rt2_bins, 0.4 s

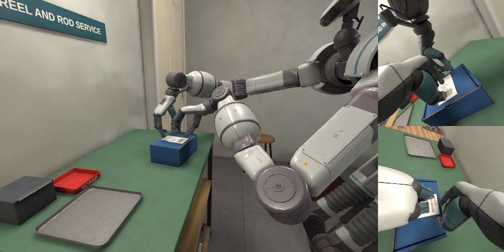R 835 -23 938, -17 -15 -97, 68 69 -23, 31, tips 21 36 153, 30 100 158, 6 75 153. L 750 22 945, 39 8 -92, -92 15 -37, 23, tips 21 -36 153, 29 -79 154, 5 -79 154. Base. Camera 518 856 1211, 23 -94 -27, -97 -23 -1

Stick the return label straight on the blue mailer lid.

0 115 117 133 155 156 89 204 128 128 128 128 108 126 128 131 130 132 129 133 103 175 118 206 128 128 128 128 128 128 128 128 128 128 128 128
